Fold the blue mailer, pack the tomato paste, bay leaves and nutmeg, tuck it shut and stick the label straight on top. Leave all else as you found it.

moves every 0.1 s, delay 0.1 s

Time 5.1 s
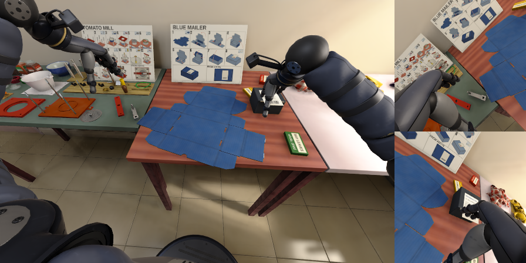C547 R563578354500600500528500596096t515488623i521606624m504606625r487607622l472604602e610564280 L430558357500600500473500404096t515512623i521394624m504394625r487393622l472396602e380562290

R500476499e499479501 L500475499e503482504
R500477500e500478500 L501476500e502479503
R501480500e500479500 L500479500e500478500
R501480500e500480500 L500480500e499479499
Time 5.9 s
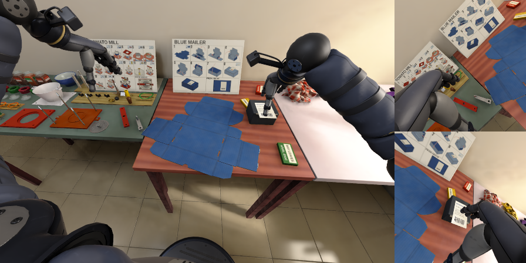C547 R563578354500600500528500596096t515488623i521606624m504606625r487607622l472604602e610564280 L430557357500600500472500404096t515512623i521394624m504394625r487393622l472396602e380562291

hold
hold
hold
hold
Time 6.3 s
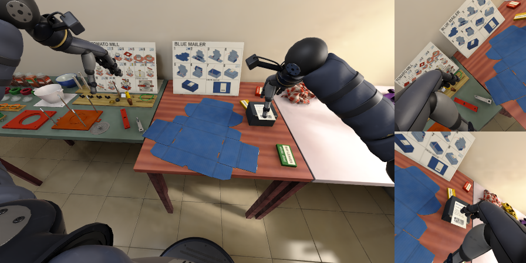C547 R563579354500600500528500596096t515488623i521606624m504606625r487607622l472604602e610564280 L430558357500600500473500404096t515512623i521394624m504394625r487393622l472396602e379561290

B502500497
B510500485
B519499469
R503502503 B524499460
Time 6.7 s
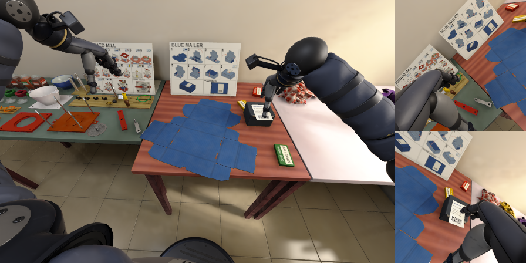C546 R563578354500600500528499596096t515488623i521606624m504606625r487607622l472604602e610564282 L430558357500600501473501404096t515512623i521394624m504394625r487393622l472396602e379561288

L505501504 B521499467
R501500499 B512500483
R497497496 L496498495
hold
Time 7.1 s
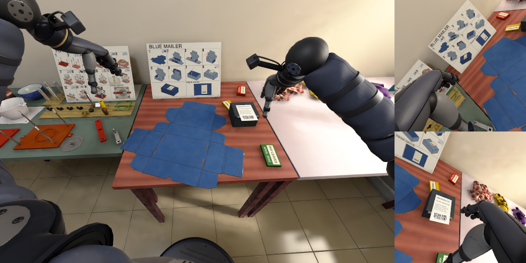C547 R563580354500600499528501596096t515488623i521606624m504606625r487607622l472604602e609564278 L430558357500600499472499404096t515512623i521394624m504394625r487393622l472396602e379561289

hold
hold
hold
hold
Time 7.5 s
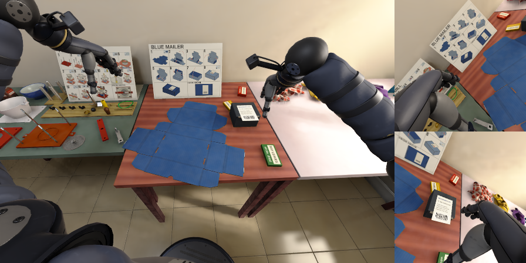C547 R563579354500600500528500596096t515488623i521606624m504606625r487607622l472604602e610564280 L430558357500600500472500404096t515512623i521394624m504394625r487393622l472396602e379561289

hold
hold
hold
hold
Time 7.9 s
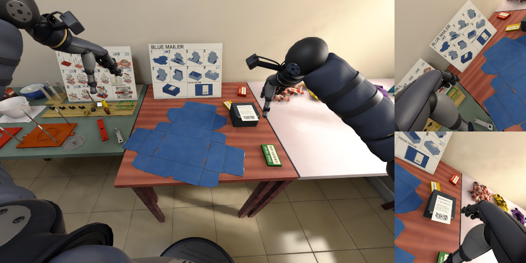C547 R563579354500600500528500596096t515488623i521606624m504606625r487607622l472604602e611564280 L430558357500600500472500404096t515512623i521394624m504394625r487393622l472396602e380561290

Ri499500500m500496500
Ri497500500m500476497r500484501l500495502
Ri496500500m501449480r500456492l502471507
Ri495500500m502445456r502438465l506442491
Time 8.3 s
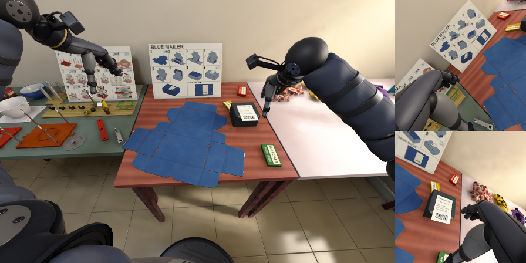C547 R563579354500600500528500596095t515488623i519606624m504591624r487597623l472601604e611564280 L430558357500600500472500404096t515512623i521394624m504394625r487393622l472396602e379561290

Rm502465456r503452448l507441463
Rm501487473r502478457l505467455
Rl501493468
Rm500499495r500500495l500501489
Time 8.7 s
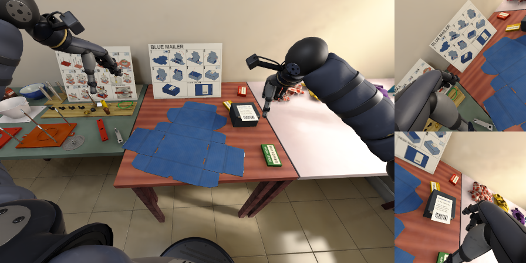C547 R563579354500600500528500596072t515488623i515605624m506544579r490540572l479538568e610564280 L430558357500600500472500404096t515512623i521394624m504394625r487393622l472396602e379561290

Rr500500498
Rr500500498l500500498
Rr500500498l500500498 Li499500500m500507500r500502500
Rr500500498 Li497500500m500533494r500520501l501508504
